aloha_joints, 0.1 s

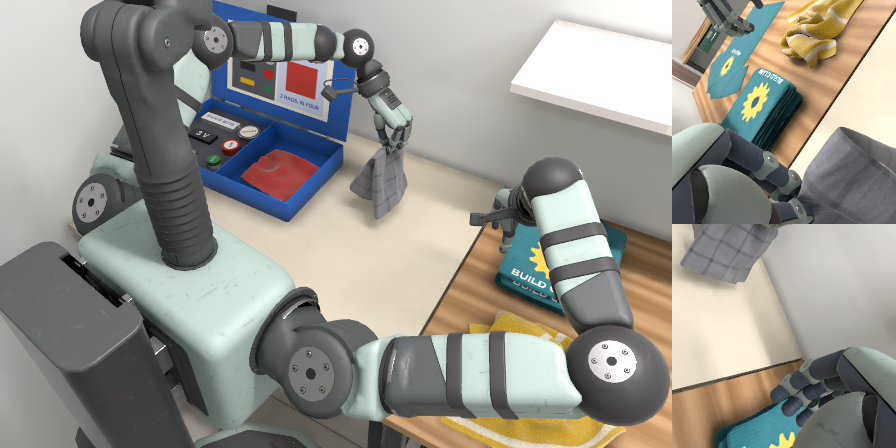R joints 139 64 65 115 62 -16 -68, 467 -242 194, 0 -1 -100, 81 59 -1, 39, tips 13 13 105, 18 65 106, 3 65 105, -11 65 102. L joints 129 10 23 70 -24 -55 -63, 565 50 175, 1 0 -100, 0 100 0, 0, tips 11 -31 105, 19 -42 105, 6 -43 106, -11 -39 102. Torso joints 638. Base. Camera -192 -446 853, 54 46 -70, 64 -77 -1
[2.260, 0.171, 0.398, 1.217, -0.413, -0.968, -1.099, 0.00, 0.011, -0.031, 0.105, 0.019, -0.042, 0.105, 0.006, -0.043, 0.106, -0.011, -0.039, 0.102, 2.419, 1.113, 1.127, 2.012, 1.080, -0.271, -1.189, 0.48, 0.013, 0.013, 0.105, 0.018, 0.065, 0.106, 0.003, 0.065, 0.105, -0.011, 0.065, 0.102, 0.638, 0.000, 0.000, 0.000]

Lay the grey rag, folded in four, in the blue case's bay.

[2.367, 0.268, 0.287, 1.377, -0.424, -0.919, -1.137, 0.00, 0.016, -0.063, 0.089, 0.015, -0.025, 0.096, 0.004, -0.032, 0.100, -0.011, -0.039, 0.102, 2.419, 1.114, 1.127, 2.012, 1.080, -0.270, -1.190, 0.48, 0.013, 0.013, 0.105, 0.018, 0.066, 0.105, 0.003, 0.065, 0.106, -0.011, 0.065, 0.102, 0.638, 0.000, 0.000, 0.000]
